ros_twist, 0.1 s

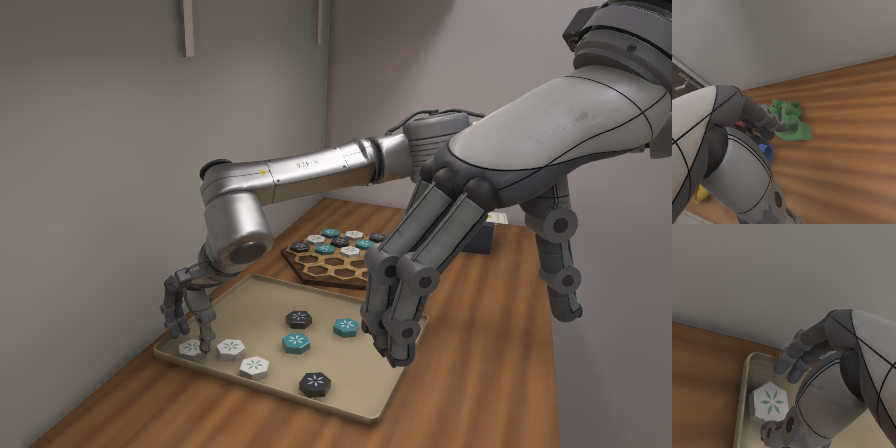R 755 -507 38, 0 0 -100, 47 -88 0, 48, tips 13 18 134, 26 83 135, 7 83 135, -11 43 71. L 613 5 351, 0 0 -100, -100 0 0, 104, tips 9 10 133, 25 -112 135, 6 -113 135, -11 -113 131. Base. Camera 793 253 514, -31 -88 -36, -95 32 4

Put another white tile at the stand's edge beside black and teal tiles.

right_twist: {linear: {x: -0.007, y: 0.002, z: -0.037}, angular: {x: 0.00, y: 0.00, z: 0.00}}
right_gripper: {position: 0.045}
right_thumb: {thumb_x: -0.003, thumb_y: 0.033, thumb_z: 0.000}
right_index: {index_x: 0.000, index_y: -0.016, index_z: 0.000}
right_middle: {middle_x: 0.000, middle_y: -0.020, middle_z: 0.000}
right_ring: {ring_x: 0.000, ring_y: 0.000, ring_z: 0.000}
left_twist: {linear: {x: 0.000, y: 0.000, z: 0.000}, angular: {x: 0.00, y: 0.00, z: 0.00}}
left_gripper: {position: 0.104}
left_thumb: {thumb_x: 0.000, thumb_y: 0.000, thumb_z: 0.000}
left_index: {index_x: 0.000, index_y: 0.000, index_z: 0.000}
left_middle: {middle_x: 0.000, middle_y: 0.000, middle_z: 0.000}
left_ring: {ring_x: 0.000, ring_y: 0.000, ring_z: 0.000}
cmd_vel: {linear: {x: 0.000, y: 0.000}, angular: {z: 0.00}}
